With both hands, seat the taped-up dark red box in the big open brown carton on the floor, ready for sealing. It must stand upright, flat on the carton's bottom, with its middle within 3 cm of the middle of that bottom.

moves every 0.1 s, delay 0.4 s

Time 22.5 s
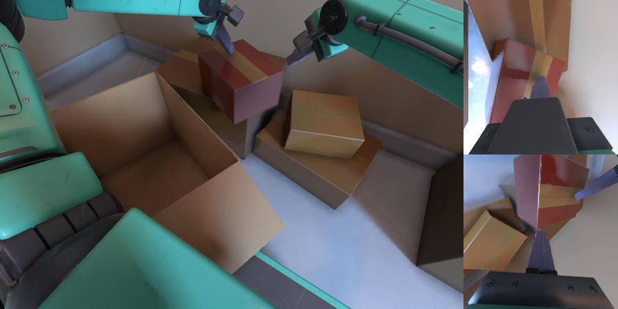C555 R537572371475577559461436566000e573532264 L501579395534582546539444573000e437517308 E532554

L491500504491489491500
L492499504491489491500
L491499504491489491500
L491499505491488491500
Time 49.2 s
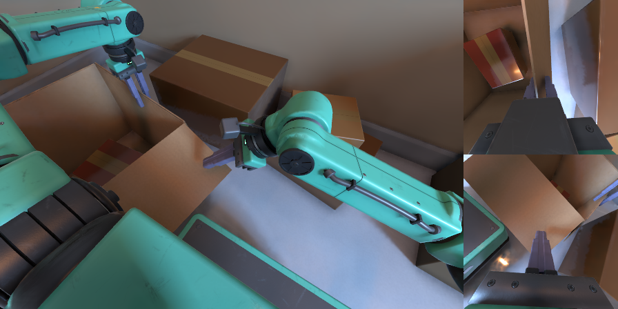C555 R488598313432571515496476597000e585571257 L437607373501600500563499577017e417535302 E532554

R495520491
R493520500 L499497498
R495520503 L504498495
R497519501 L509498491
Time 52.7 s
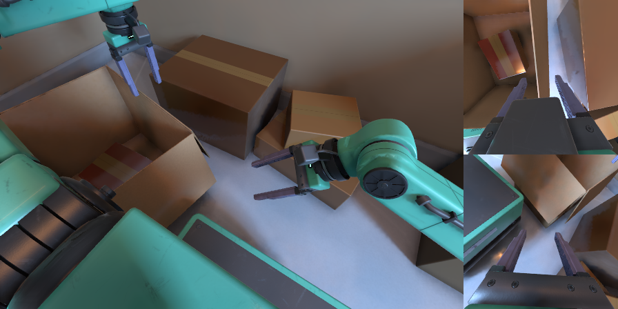C555 R516601305432571516496475597060e602569236 L447586367499600500566500575060e418526298 E532554

hold
hold
hold
hold
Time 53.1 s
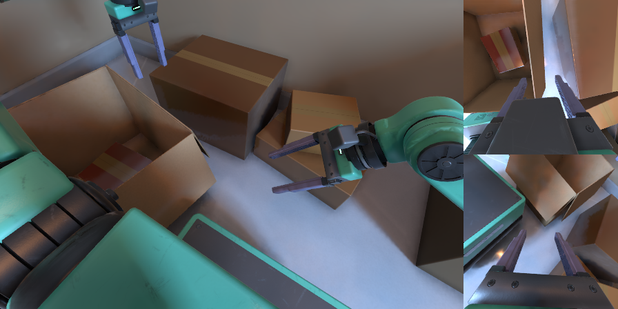C555 R523591304432571515496475597060e604564234 L453575367499600500566501575060e423520299 E532554

R500500500
R500500501
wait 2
L500499499
hold
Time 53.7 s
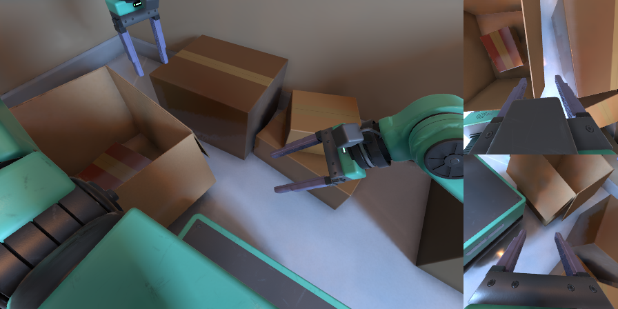C555 R523591304432571515496476597060e604564234 L454575367499600500566500575060e423520300 E532554

hold
hold
hold
hold
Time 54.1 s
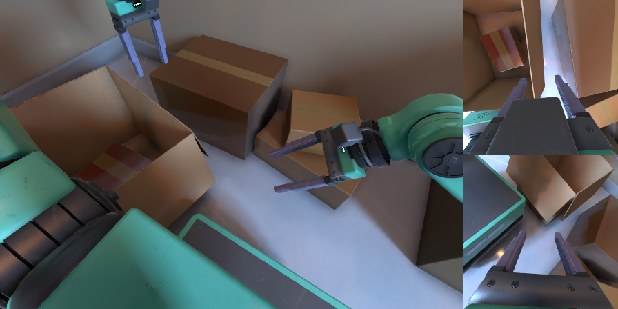C555 R523591304432571515496476597060e604564234 L454575367499600500566500575060e423520299 E532554

hold
hold
hold
hold
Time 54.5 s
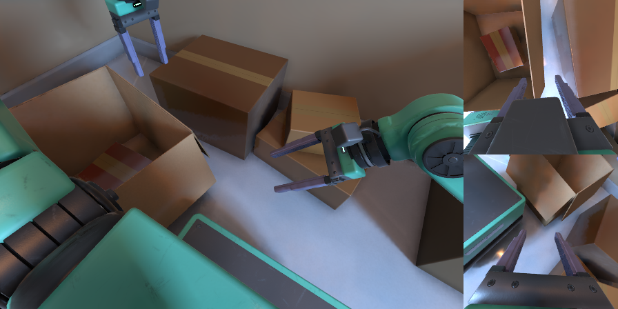C555 R523591304432571515496476597060e604564234 L454575367499600500566500575060e423520299 E532554

done
